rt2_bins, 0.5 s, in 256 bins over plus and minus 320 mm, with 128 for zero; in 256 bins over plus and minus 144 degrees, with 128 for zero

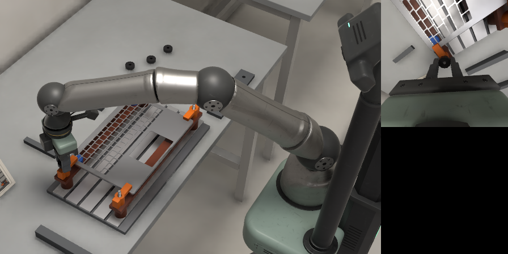R 570 377 100, 0 1 -100, -89 47 0, 29. Base. Camera -190 1128 1349, 32 -60 -73, -85 -52 5

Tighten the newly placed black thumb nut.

0 128 128 128 128 128 131 153 128 128 128
